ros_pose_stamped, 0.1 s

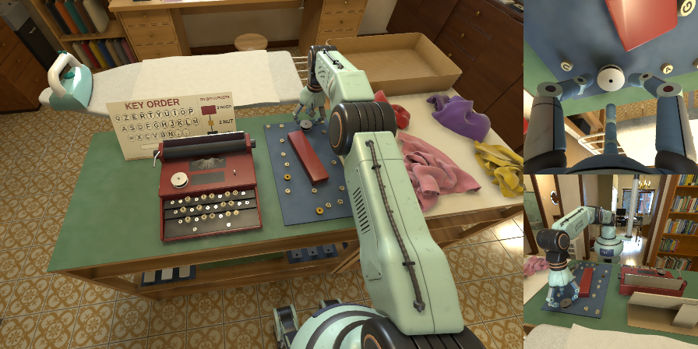R 706 -72 874, 8 -1 -100, 72 69 5, 58, tips 0 -37 147, 32 19 147, -32 19 147. Base. Head -8 56. Camera 43 200 1515, 55 -8 -83, -14 -99 0
pose: {position: {x: 0.7065, y: -0.0724, z: 0.8744}, orientation: {x: 0.392, y: 0.919, z: 0.011, w: 0.039}}
gripper: {position: 0.0584}
thumb: {thumb_x: 0.0000, thumb_y: -0.0370, thumb_z: 0.1469}
index: {index_x: 0.0320, index_y: 0.0186, index_z: 0.1469}
middle: {middle_x: -0.0323, middle_y: 0.0190, middle_z: 0.1465}
base: {forward: 0.0000, left: 0.0000, turn_left: 0.000}
head: {pan: -0.138, tilt: 0.980}

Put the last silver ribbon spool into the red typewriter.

pose: {position: {x: 0.7066, y: -0.0714, z: 0.8684}, orientation: {x: 0.392, y: 0.919, z: 0.011, w: 0.039}}
gripper: {position: 0.0588}
thumb: {thumb_x: 0.0000, thumb_y: -0.0375, thumb_z: 0.1469}
index: {index_x: 0.0319, index_y: 0.0184, index_z: 0.1469}
middle: {middle_x: -0.0325, middle_y: 0.0190, middle_z: 0.1465}
base: {forward: 0.0002, left: 0.0000, turn_left: 0.000}
head: {pan: -0.138, tilt: 0.978}
